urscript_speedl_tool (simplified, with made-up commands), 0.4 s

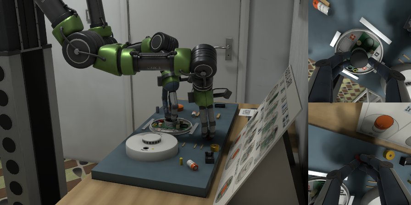R 154 382 952, 10 99 -12, 3 -12 -99, 0, tips 0 -7 146, 12 9 147, -12 3 145. L 50 354 1062, 3 100 1, 18 1 -98, 38, tips 0 28 145, 12 -27 146, -12 -28 147. Base. Camera 431, -1 28 96, 100 3 0

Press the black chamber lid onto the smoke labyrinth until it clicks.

right: speedl(in_tool([0.000, 0.000, 0.000, 0.00, 0.00, 0.00]), a=5)
right: rq_move(255)
right: set_thumb([0.000, 0.000, 0.000])
right: set_index([0.000, 0.000, 0.000])
right: set_middle([0.000, 0.000, 0.000])
left: speedl(in_tool([-0.002, 0.001, 0.000, -0.01, 0.26, 0.00]), a=5)
left: rq_move(207)
left: set_thumb([0.000, 0.000, 0.000])
left: set_index([0.000, 0.000, 0.000])
left: set_middle([0.000, 0.000, 0.000])
set_base([0.000, 0.000, 0.000])
